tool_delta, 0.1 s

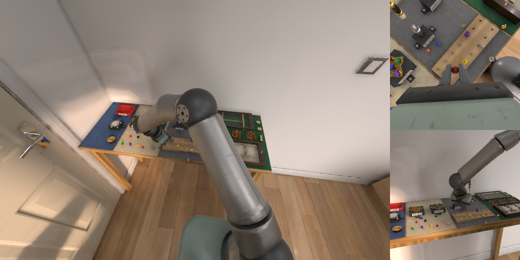R -137 664 509, 41 86 31, 60 0 -80, 18. Camera 743, 0 76 66, 100 0 0

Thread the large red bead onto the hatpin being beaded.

R536490464501500499496
